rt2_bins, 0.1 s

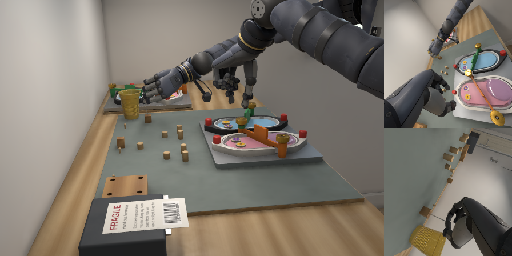R 737 -203 81, 89 -24 -38, 25 97 -4, 0, tips 17 39 106, 19 51 108, 6 44 69, -10 41 61, -21 40 55. L 511 106 150, 0 0 -100, -46 89 0, 17, tips 15 -24 124, 15 -69 125, 6 -43 74, -10 -40 66, -21 -39 60. Base. Camera 683 869 360, -8 -94 -33, -99 10 -3

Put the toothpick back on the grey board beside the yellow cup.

0 128 128 126 128 128 128 255 128 128 128 128 128 128 128 128 128 128 128 128 128 128 128 128 128 128 128 128 128 210 128 128 128 128 128 128 128 128 128 128 128 128 128 128 128 128 128 128
